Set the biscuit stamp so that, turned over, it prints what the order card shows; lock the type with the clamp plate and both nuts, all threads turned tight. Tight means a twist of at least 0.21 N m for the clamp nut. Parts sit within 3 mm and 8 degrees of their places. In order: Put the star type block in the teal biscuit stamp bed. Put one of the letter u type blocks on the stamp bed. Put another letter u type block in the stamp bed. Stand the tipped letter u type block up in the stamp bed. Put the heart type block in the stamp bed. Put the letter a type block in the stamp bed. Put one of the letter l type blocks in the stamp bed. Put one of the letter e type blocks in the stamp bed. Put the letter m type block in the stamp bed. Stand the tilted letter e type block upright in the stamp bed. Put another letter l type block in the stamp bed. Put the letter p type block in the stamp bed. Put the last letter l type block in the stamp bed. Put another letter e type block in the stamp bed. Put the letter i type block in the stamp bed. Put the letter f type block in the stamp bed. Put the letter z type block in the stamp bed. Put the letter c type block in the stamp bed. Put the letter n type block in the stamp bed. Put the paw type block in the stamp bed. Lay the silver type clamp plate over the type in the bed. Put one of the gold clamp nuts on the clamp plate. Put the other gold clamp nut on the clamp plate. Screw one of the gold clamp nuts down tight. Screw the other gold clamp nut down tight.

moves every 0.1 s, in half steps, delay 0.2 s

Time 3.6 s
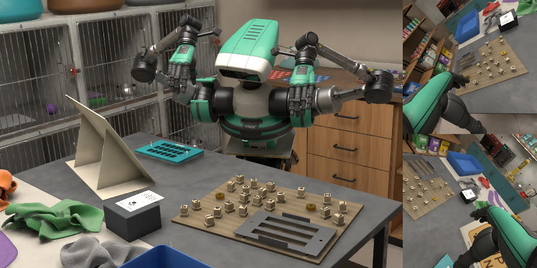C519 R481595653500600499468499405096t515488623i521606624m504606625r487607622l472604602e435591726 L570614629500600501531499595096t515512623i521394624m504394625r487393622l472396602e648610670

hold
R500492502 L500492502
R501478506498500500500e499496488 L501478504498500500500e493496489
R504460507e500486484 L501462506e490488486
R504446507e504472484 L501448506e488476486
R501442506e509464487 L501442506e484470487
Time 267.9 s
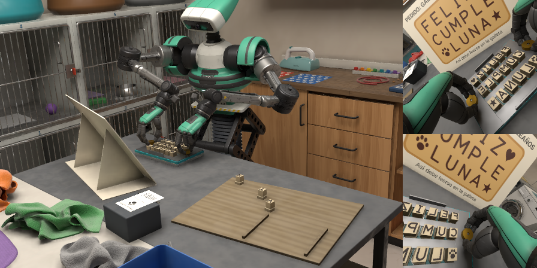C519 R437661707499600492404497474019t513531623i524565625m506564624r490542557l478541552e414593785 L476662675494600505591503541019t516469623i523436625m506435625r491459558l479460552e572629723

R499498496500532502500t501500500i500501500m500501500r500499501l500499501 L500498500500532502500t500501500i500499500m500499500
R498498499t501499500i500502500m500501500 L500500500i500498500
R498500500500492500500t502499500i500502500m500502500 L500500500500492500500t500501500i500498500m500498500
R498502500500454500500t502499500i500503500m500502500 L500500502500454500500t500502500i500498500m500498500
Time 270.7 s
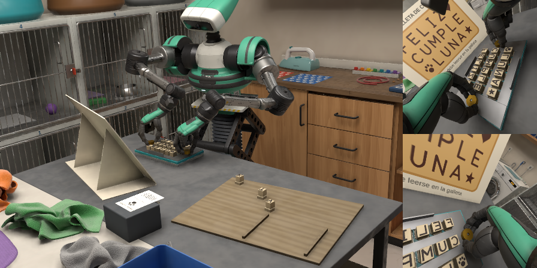C519 R437661707496600493400496502019t513530624i524563626m506563625r490541557l479541552e421595780 L476662675495600507599504513019t516469624i524436625m506435625r490459557l479460552e566631723

Rt506516495i498491497r500501499 Lt500481493r499499499l500499499
R500498498500500502500t506516495m499494497r500502499
hold
Rt506518494m500493497 L502496500r500498499
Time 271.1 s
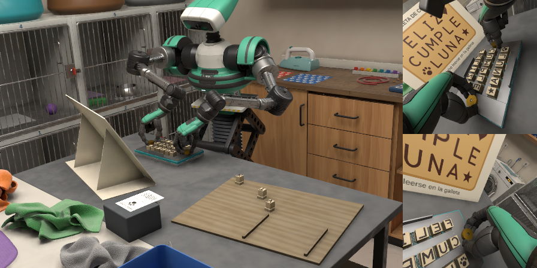C519 R437661707495600493400496503019t514530624i524564626m506563625r490542556l478542551e421595780 L476662675495600507599504513019t515469624i524436625m506435625r490458557l478459551e566631723

Rt506519494i498490497
Rt506520493i498489496
hold
Rm499493497
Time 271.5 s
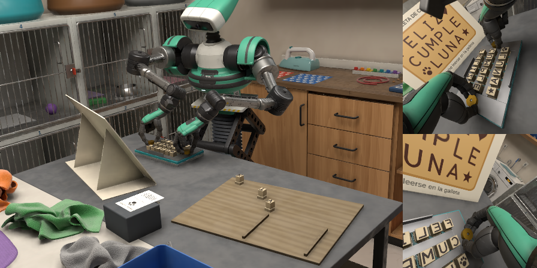C519 R437661707495600494400495503019t514530624i523564626m506563625r490543556l478542551e421595780 L476662675495600507599504513019t515469624i524436625m506435625r490457556l478459551e566631723

R499498496t505521493m499492497 Lt500480493
Rt504515496i499492498m500494498 Lt500486496i499508498m500508497
R499498496500502500500t501504499i500497499m501498499 L502496500500502500500t500496499i500502499m500502499
R499498496500504500500t500499500i500501500m501501500 Lt500501500i500499500m500499500
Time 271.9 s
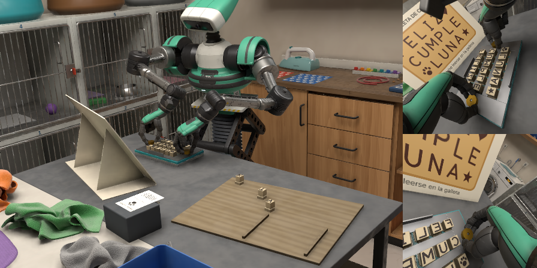C519 R437661707495600494400495503019t514530624i523564625m505563625r490543556l478542551e421595780 L476662675495600507599504513019t515469624i524436625m506435625r490457556l478459551e566631723

R499498496500502500500t500499500i500502500m500502500 Lt500501500i500499500m500499500
R500498498500488500500t501499500i500503500m500502500 L500498500498488500500t500502500i499499500m500499500
R498500500500450500500t501499500i500503500m500502500 L500500500500450498500t500502500i500498500m500498500
R499500502500412500500t501495500i500506500m500506500r500499502l500499501 L501502504500414498500t500506500i499494500m500495500r500501502l500501501
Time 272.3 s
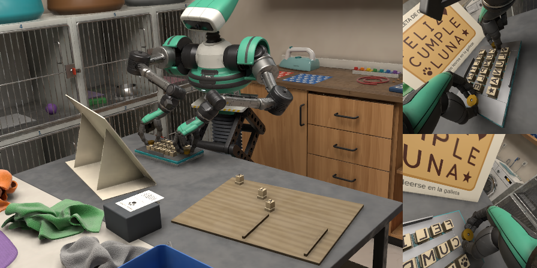C519 R437661707495600494400496502024t513527624i523566625m506565625r490543556l478542551e421595780 L476661675495600507599504515023t515471624i524434626m506433626r490457556l478459551e567631723

R497498505500394498500t501494500m500507500r500498504l500498503 L500500506500394500500t500506500i499494499r500502504l500501503
R497498505500390498500i500503500m500505500r500496505l501498506 L498500507500390500500i499495499r500503505
R497500503500386498500t501498500r500499506l500500504 L497498503500386500500i500499500m501499500r500501506l501501506
R497500503500384498500t500503500i500497500m500498500r500499507l501499505 L497500503500384500500t500497500i500501500m501503499r500501507l501501506
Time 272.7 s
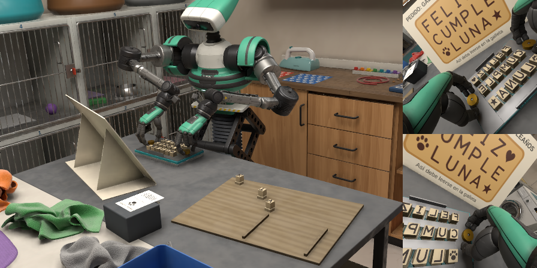C519 R436661707500600492420496440036t515522624i523572626m506572625r490541559l478540554e407590791 L476662675493600502569504572035t515477624i523427625m506428626r490459559l478460553e572633725

R496498501500392498500t500509500i500492500m500492500 L496498501500390500500t500495500i500508500m501506499
R498498500500400498500t500503500i500497500m500497500e471480547 L497500503500400500500i500511500
R498498499500420498500t501508499i500496499m500497499r500500499e491466523 L499500502500420498500t500496500m500505500
R498496499498454499500t501514496i499492498m500494498r500500497l500500498 L499502502501454498500t500497500i500504500m500504500
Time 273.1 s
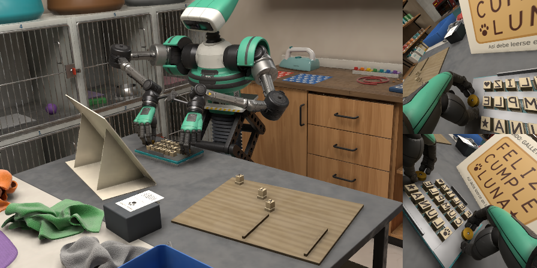C519 R436661708505600496483497402025t515527624i524567626m506567625r490540566l479539559e397589804 L475661675492600496501504600025t515473624i524433625m507433625r490460566l479461559e559638725

Rt502521494i499488497m500490497l501500497 L500500502501482498500t500499500i500499499m500504500
R500498500500500498500t502516495i499491498m500493498r500500497 L500500502501498498500t500497499i500503499m500501499
R502498500501520498500t502516495i499489497m500494498r500500497l501501497 L500500502500520500500t501489497i499508498m499505498r500500498l500500498
R502500501502552500500r500500497 L502500501500554500500t501482494i498512497m499509496r500500497
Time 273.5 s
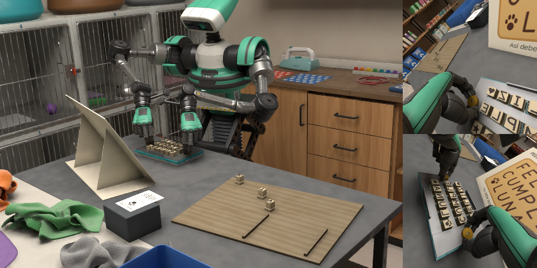C519 R436661707506600496503496400019t515531623i524566625m506564624r490540563l479539557e397586805 L475661675494600495481504598023t515472624i524435625m507435625r490460566l479461559e552638725

R504498501500580502500r500500497l500500498 L504500501500582500500l501500497e580486498
R504498499499600502500t502517495m499493498r500500497l500500498 L504500499500600500500t501482494i498511496m500509496r500500497
R504500499499612502500t503519493i498488496m499492497l500500498 L504500499500610500500t501481494i498512496m500510496r500500497l501499498
R503500497500616502500r500501498l500501498 L504500499500614502500l500500498
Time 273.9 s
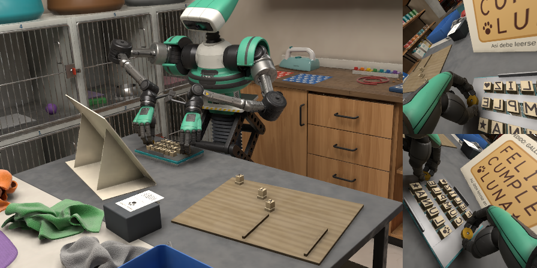C519 R436661707505600494457496410019t514531623i524565625m506564624r490540559l479540554e400585800 L475662675493600498529504596019t516470623i524437625m506435625r490460563l479461556e565636725

R503500497500614502500t504520493i498489497 L504500499500614502500r500500497l500500498
R501498496500612502500i498490497m500494498r500501499l500501499 L503498497500612502500
R501498496501612504500t505519494i498492498 L503498497500610502500t500484495i498511497m499509497l500500498
R501498498500584502500t502509498i499496499m500498499 L501498498500584502500t500493498i499505499m500504499l500500499
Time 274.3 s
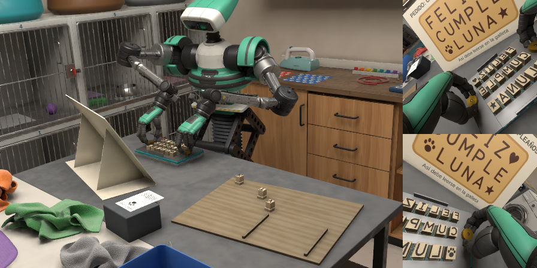C519 R437661707499600492406496467019t513530624i524564625m506563624r490540558l479541552e414588785 L476662675494600504588503548019t516469624i524437625m506435625r490460560l479460554e571632724

R500498498500544502500t501500500i501500500m500500499 L502498500500544502500t500501500i500500499m501500500r500500501l500500501
Rt501499500i501501500m500501500 Lt500501500i500499500m501499500
R500500498502498500500t501498500i500502500m500501500 L502498501500498500500t500502500i500499500m500498500
R500500500502466500500t501499500i500503500m500502500 L502500501500466500500t500502500i500499500m500498499
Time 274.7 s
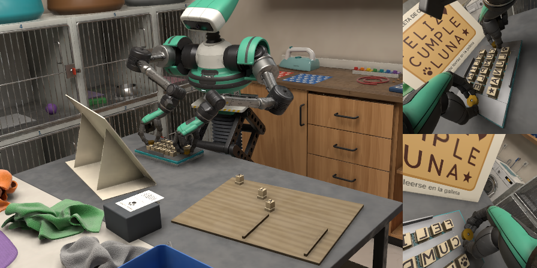C519 R437661707495600493400495505022t512528624i524565625m506564624r490541557l478541552e423591779 L476662675495600507599504512022t516471624i524434625m507433625r490460560l479460554e567631722

R498500500500426500500t501497500i500504500m500504500 L502500501500426500500t500504500i500497499m500497499
R497498503500398500500t502495500i500504500m500506500r500500503l500499502 L501500504500400500500t499505500i500494499m500495499r500500502l500500502
R498500507500390498500t502495500i500504500m500505501l500498505 L497498505500390500500t499505500m499495500r500499504
R497500505500388498500r499501505l500499504 L495500505500388500500m499498501
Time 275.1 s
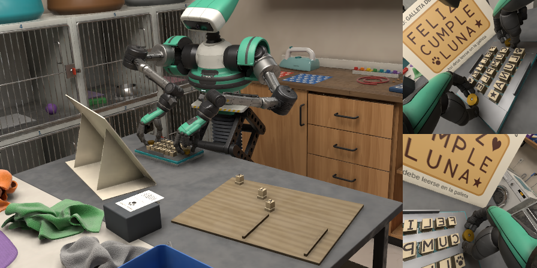C519 R436661706498600492407495463029t513525624i524569625m506569624r490541558l478541552e414588785 L476662675494600504586504551030t516475624i524430625m507430624r490460561l478460555e573632724

R497500503500384498500m501501501r500500505 L495498503500384500500i499499501r500500503l500500502
R496498501500390498500t501506500i499494500m501496500r500499505l501500504 L496500501500390500500t500495501i499504501m500505501r500500502l501501503
R496498501500402498500t501511500i499490500m500490500r500499504e460498554 L496498501500402500500t500490501i500510501m500510500
R496498501500412498500t501505500i499498500m500498500r500500501e478492535 L499500502500412498500t500498500i500501500m500501500
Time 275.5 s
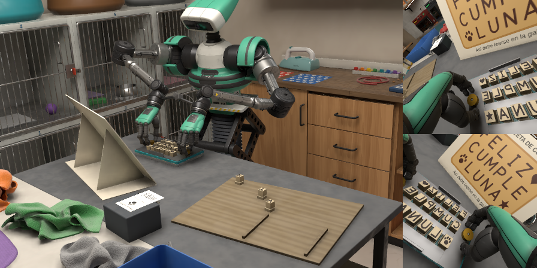C519 R436661707504600494459496409033t515523624i524570625m506571625r490540564l478539557e400586800 L476662675492600498526504597034t515477624i524428626m506428625r490460565l478461558e565636725

R498498500500436498500t500499500i500501500m500499500r500500501l500500501 L499498502500436498500t499500500i500502500m500501500
R498498500498468499500t500503499i500495499m500497499 L498500500501466498500i500505500m500505500
Rt501513497i499490498m500492498r500500498l500500498 Lt501491499i500507499m500506499
R500498500500502500500t502521494i498487497m499489496r500500497 L502500501502502500500t502483495i499510497m500508497r500500497l500499498
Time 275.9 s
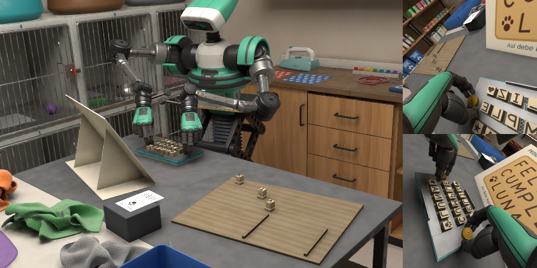C519 R436661707506600496503496400025t515528624i524567626m506567625r490540566l479539560e397585805 L475661675494600494481505598025t515474624i524433626m506433626r490460566l479461559e553637725

R502500501502528500500l501500497e501508496 L503500503500528500500t502476492i498511496m500510495l501500497
R502500501502560500500t501512497i499491498m500494498r500500497l501501497e503526487 L502500501500562500500l501500497
R504500501500586500500i499491497r500500497 L504498499500586500500i498512496m500511495r500500497l501500498
R504500499499602502500t501514496i499490497m500494498r500500497l500500498 L504498499500602500500l500500498e585478501
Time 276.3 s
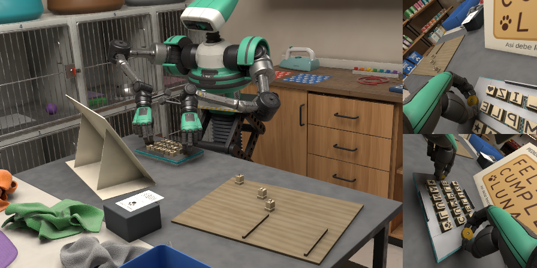C519 R436661707506600496485497401019t515531624i524566626m506564625r490540563l479539556e397587804 L475662675494600496499504600019t516470624i524436625m506435625r490460563l479461557e558637725

R504500499499610502500t502517495i498489497m500492497r500500497l500500498 L504498499500612500500m499511496r500500497l500500498
R503500497500614502500t503519493l500500498 L504498499500614502500
R501500498500614502500t504520493i498489497r500501497l500501498 L502498500500612502500t500480493r500500497l500499498
R501500496501614504500l500501498 L501498498500612502500
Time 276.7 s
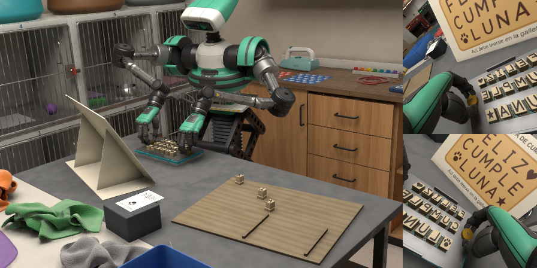C519 R436661707502600492423496437019t514530624i524564625m506563625r491540559l479540554e406589793 L476662675493600502567503575019t516469624i524436625m506435625r491460560l479461554e572633724

R501500498501608504500t504517495i499492498m500494498e592518431 L501498498500608502500t500484495i498510497m500510496
R501500498500576502500t501507498i500497499m500498499r500500501l500499500 L501498498501576504500t500494499i499504499m500504499r500500501l500501500
R501498498500536500500t501500500i500501500m500501500l500499501 L502498500500538502500t501500500i500499500m500499500l500501501
R500498498500508500500t501499500i500502500m500501500r500499501 L502498500500510500500t500501500
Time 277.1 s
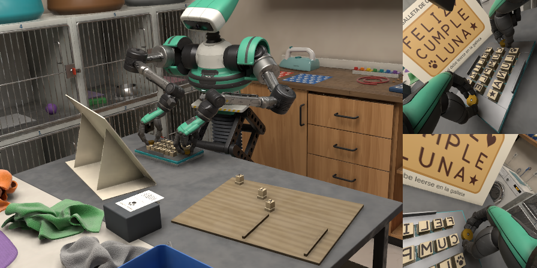C519 R437661707495600493400495501020t513529624i524564625m506564625r491541557l479541552e421593780 L476662675495600507599504516019t515470624i524436625m505435625r491460558l479460553e568630722

R500500498500494500500t501498500i500502500m500501500 L500498502500494500500t500502500i500499500m500498500
R498500500502458500500t501498500i500503500m500502500 L500500502500458500500t500502500i500498500m500498500
R498500500502420500500t501496500i500505500m500505500r500500501l500500501 L500500502500420500500t500505500i500495500m500495500r500500501l500500501e536516518
R497498505500396500500t501495500i500505500m500506500r500500502l501499502 L501500504500396500500t499506500i500494500r500500503l500500503
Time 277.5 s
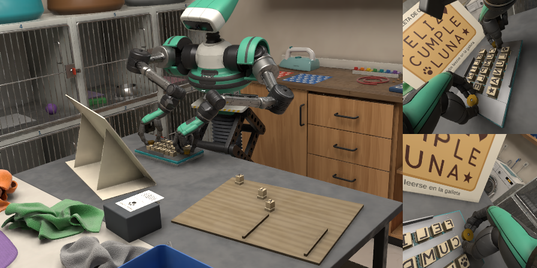C519 R437661706496600493400496494025t513526624i524566625m506566625r491540559l478540553e420592781 L476662675495600506597503522024t516472624i524433626m505432626r491460559l479461554e569630722

R497498505500390498500t501496500r499501504l501498503 L497496505500390500500i500496499r500500504l500500503e502526516
R497500505500386498500r500500505l500499504 L497498505500386500500i500499499m501499499r499500504l500500503
R497500503500384498500t501501500i500498500m500499500r500500505l500500505 L497500503500384500500t500499500i500502500m501502500r499500504l500500504
R496500501500392498500t501507501i500495500m500493500r500500504 L496500501500392500500t500495500i500508500m501507500
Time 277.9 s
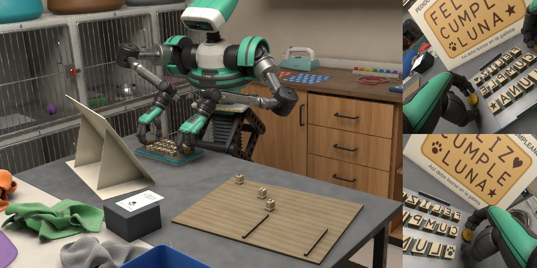C519 R436661707501600493431496428035t514522624i524571625m506572625r490540562l479538556e405587794 L476662675492600501557503582035t515477624i524427625m506428625r490460563l478461557e570635725

R496498501500404498500t501510501i500495500m500490500e465490550 L496500501500404498500i500511500m500510500
R498498500500416498500t500504500i500494500m500495500 L498500500500416498500i500505500m500506500
R500498498500444498500t500505500i500499500m500501500 L499500502500442498500t500497500i499500500m500505500
R500498498500474498500t500506498i499495499m500496498r500500499l500500499 L499500502501472498500i499501500m500502499
